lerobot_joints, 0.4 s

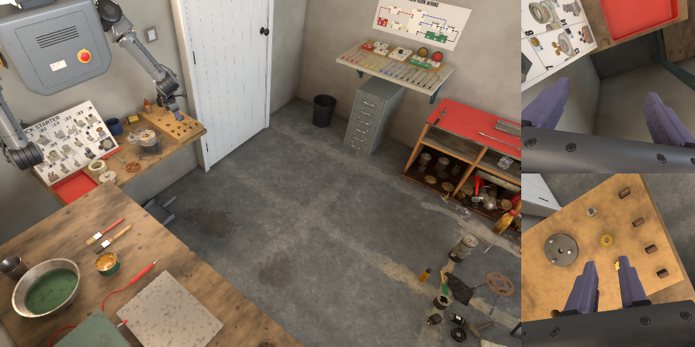R joints -35 15 28 87 -29 -57 -63, 124 -529 107, -7 -20 -98, -94 33 0, 28. L joints -31 6 -5 126 25 -95 42, 250 265 277, 0 0 -100, -87 50 0, 94. Torso joints 728. Base. Camera -1294 384 1266, 44 -54 -72, -76 -65 1
{"right_j1.pos": -34.7, "right_j2.pos": 14.9, "right_j3.pos": 28.3, "right_j4.pos": 86.9, "right_j5.pos": -28.6, "right_j6.pos": -57.2, "right_j7.pos": -63.3, "right_grip.pos": 30, "left_j1.pos": -30.9, "left_j2.pos": 5.7, "left_j3.pos": -5.1, "left_j4.pos": 126.1, "left_j5.pos": 25.4, "left_j6.pos": -95.4, "left_j7.pos": 41.9, "left_grip.pos": 100, "t1.pos": 728.1, "forward.pos": 0.0, "left.pos": 0.0, "turn_left.pos": 0.0}

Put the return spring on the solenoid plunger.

{"right_j1.pos": -31.6, "right_j2.pos": 21.8, "right_j3.pos": 25.8, "right_j4.pos": 74.1, "right_j5.pos": -25.3, "right_j6.pos": -49.1, "right_j7.pos": -67.9, "right_grip.pos": 30, "left_j1.pos": -30.9, "left_j2.pos": 5.7, "left_j3.pos": -5.0, "left_j4.pos": 126.1, "left_j5.pos": 25.4, "left_j6.pos": -95.4, "left_j7.pos": 41.9, "left_grip.pos": 100, "t1.pos": 728.3, "forward.pos": 0.1, "left.pos": 0.1, "turn_left.pos": 0.0}
